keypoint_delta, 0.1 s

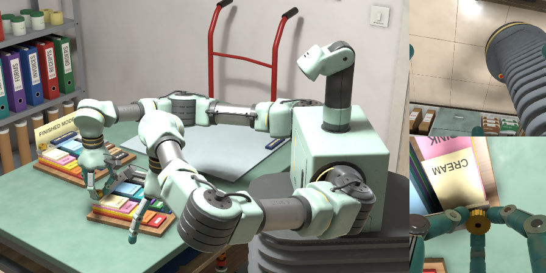R -316 917 1574, 0 100 0, -93 0 -37, 22, tips 0 -19 146, 17 10 146, -16 10 146. L -96 791 1200, 0 100 0, -3 0 100, 142, tips 0 82 147, 71 -41 147, -71 -41 147. Base. Camera 1840, -1 43 90, 100 1 0

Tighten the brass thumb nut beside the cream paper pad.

R499500500490501484512501517t500501499i498499499m502499499 L500500500 B500500500
